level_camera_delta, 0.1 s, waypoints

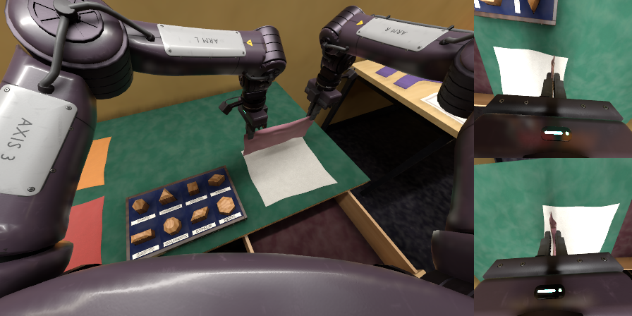R 282 426 499, -1 100 1, 38 1 -92, 8. L 44 428 401, -1 100 0, -38 0 92, 2. Base. Head 0 54. Camera 1389, 0 82 58, 100 0 0

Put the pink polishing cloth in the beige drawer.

R500500500500501499496 L500500500500501499498 B475490500 E499500
